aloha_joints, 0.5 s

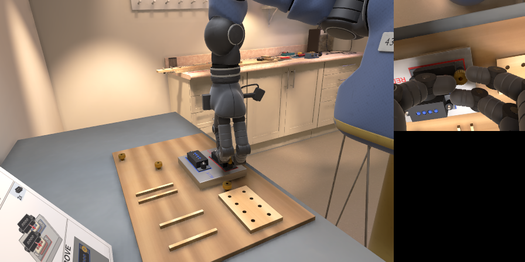R joints 117 33 -115 136 -68 9 109, 527 -122 56, 0 0 -100, 17 98 0, 1, tips 0 -16 159, 15 17 161, -15 -1 155. Torso joints 607. Camera 749 333 319, -30 -89 -36, -94 34 -6
[2.045, 0.584, -2.011, 2.375, -1.184, 0.154, 1.907, 0.01, 0.000, -0.016, 0.159, 0.015, 0.017, 0.161, -0.015, -0.001, 0.155, 0.607]

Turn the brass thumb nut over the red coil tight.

[2.026, 0.600, -1.994, 2.386, -1.200, 0.138, 2.842, 0.00, 0.000, -0.004, 0.151, 0.015, 0.002, 0.153, -0.015, -0.002, 0.155, 0.608]
